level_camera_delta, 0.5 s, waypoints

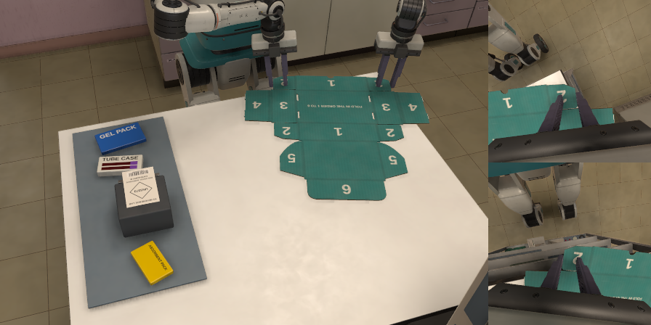R 103 1017 1303, 12 99 0, 99 -12 -2, 33. L 437 1016 1296, -7 100 1, 100 7 -2, 33. Base. Camera 1030, 0 73 68, 100 0 0

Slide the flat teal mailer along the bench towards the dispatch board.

R430500470500485511499 L420500510499485501499 B500500500
